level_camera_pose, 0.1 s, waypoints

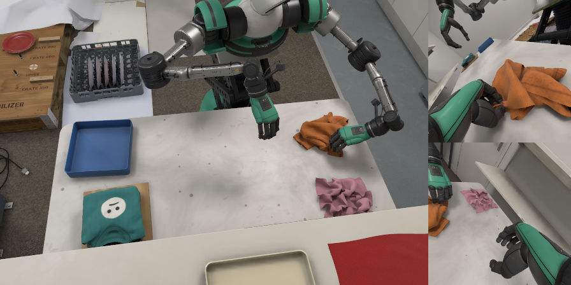R 191 907 634, 0 100 0, 49 0 -87, 40, tips 15 20 124, 21 74 125, 4 74 125, -13 75 121, -28 77 109. L 501 1075 674, -17 99 0, 98 17 3, 0, tips 17 -45 120, 21 -59 125, 4 -58 123, -12 -57 121, -28 -59 109. Base. Camera 1093, 1 85 53, 100 -2 0
R548727409500600500549500413040t500500500i500500500m500500500r500500500l500500500 L625769418483599500598517503000t500500500i500500500m500500500r500500500l500500500 B500500500

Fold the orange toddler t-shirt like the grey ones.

R548727408500600500549500413040 L625769418483599500599517503000t502482491i499517494m501505498r500502500
